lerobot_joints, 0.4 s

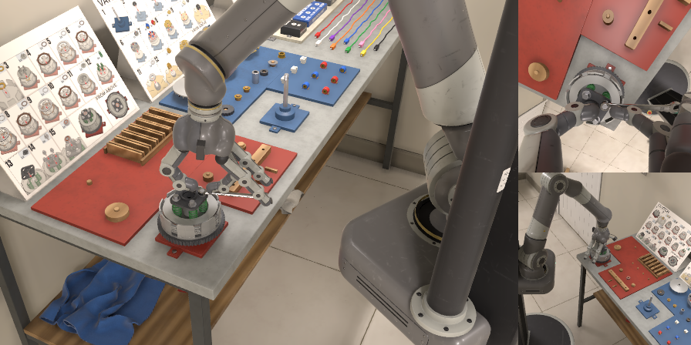R joints -48 17 -17 121 -1 45 139, 443 261 111, 4 6 -100, -59 -80 -8, 15, tips 0 -20 158, 30 125 157, 0 18 160, -30 125 156. Torso joints 754. Base. Camera -366 689 862, 65 -45 -61, -57 -82 1
{"j1.pos": -48.4, "j2.pos": 17.1, "j3.pos": -16.9, "j4.pos": 120.9, "j5.pos": -1.3, "j6.pos": 45.4, "j7.pos": 138.9, "grip.pos": 10, "thumb_x.pos": 0.0, "thumb_y.pos": -20.3, "thumb_z.pos": 157.9, "index_x.pos": 30.3, "index_y.pos": 125.1, "index_z.pos": 156.7, "middle_x.pos": 0.0, "middle_y.pos": 17.8, "middle_z.pos": 160.0, "ring_x.pos": -30.3, "ring_y.pos": 125.1, "ring_z.pos": 156.4, "t1.pos": 754.3, "forward.pos": 0.0, "left.pos": 0.0, "turn_left.pos": 0.0}

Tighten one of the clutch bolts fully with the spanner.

{"j1.pos": -48.4, "j2.pos": 17.4, "j3.pos": -17.0, "j4.pos": 121.2, "j5.pos": -0.9, "j6.pos": 44.7, "j7.pos": 139.5, "grip.pos": 0, "thumb_x.pos": 0.0, "thumb_y.pos": -19.1, "thumb_z.pos": 158.0, "index_x.pos": 30.3, "index_y.pos": 125.0, "index_z.pos": 156.7, "middle_x.pos": 0.0, "middle_y.pos": 10.1, "middle_z.pos": 159.7, "ring_x.pos": -30.3, "ring_y.pos": 125.2, "ring_z.pos": 156.3, "t1.pos": 754.2, "forward.pos": 0.0, "left.pos": 0.0, "turn_left.pos": 0.0}
